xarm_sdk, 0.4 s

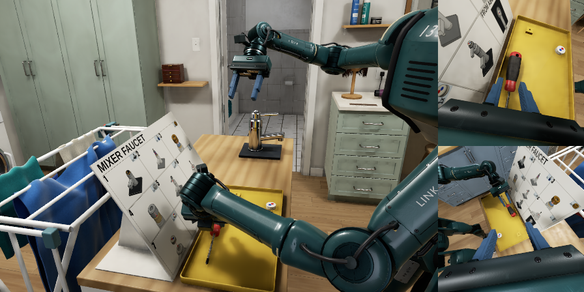R 486 -206 326, 16 62 -77, 97 -24 0, 60. L 520 34 50, 6 -64 -77, -100 -8 -1, 34. Base. Camera 332 667 508, 24 -90 -36, -97 -24 -3
right.set_servo_cartesian([486.3, -205.8, 325.8, 179.9, -39.9, 76.1])
right.set_gripper_position(467)
left.set_servo_cartesian([519.9, 34.1, 50.2, -179.2, -39.7, -86.2])
left.set_gripper_position(259)
base.move(0.0, 0.0, 0.0)

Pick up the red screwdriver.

right.set_servo_cartesian([486.1, -205.7, 325.9, 179.9, -39.9, 76.1])
left.set_servo_cartesian([517.9, 22.3, 21.4, -179.3, -39.7, -86.5])
base.move(-0.1, -0.1, 0.0)
